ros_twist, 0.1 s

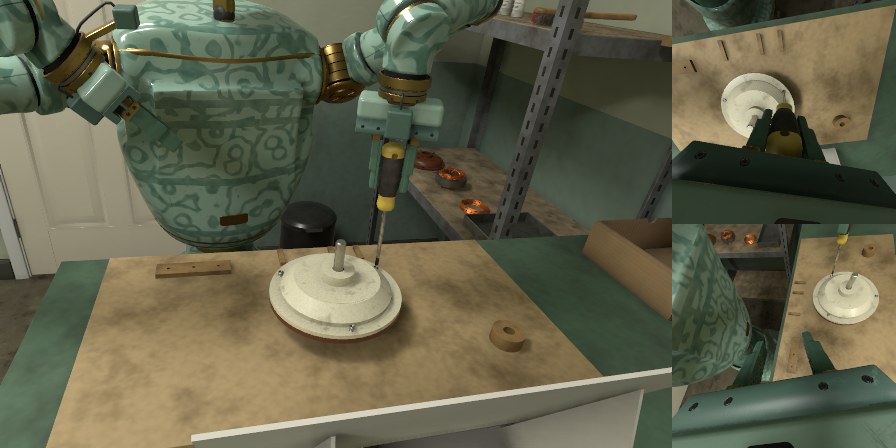R 351 -139 254, -11 69 -71, 99 16 0, 50. L 489 150 214, 0 1 -100, 54 84 1, 33. Base. Camera 997 -196 471, -77 41 -48, 42 90 9

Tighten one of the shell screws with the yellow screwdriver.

right_twist: {linear: {x: 0.000, y: 0.000, z: 0.000}, angular: {x: 0.00, y: 0.00, z: 0.00}}
right_gripper: {position: 0.050}
left_twist: {linear: {x: 0.000, y: -0.003, z: -0.005}, angular: {x: 0.02, y: -0.01, z: 2.24}}
left_gripper: {position: 0.023}
cmd_vel: {linear: {x: 0.000, y: 0.000}, angular: {z: 0.00}}
